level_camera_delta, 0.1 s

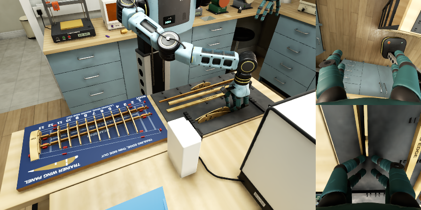R 322 600 664, 0 100 -1, -35 1 94, 11, tips 19 -14 131, 19 14 131, -19 14 131, -19 -13 131. L 598 372 1167, 0 100 0, -83 0 -55, 112, tips 19 66 131, 19 -66 131, -19 -66 131, -19 66 131. Base. Camera 1482, -2 66 75, 100 3 0

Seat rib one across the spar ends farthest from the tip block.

R493501497500500500500t500500500i500500500m500500500r500500500 L500500500 B500500500
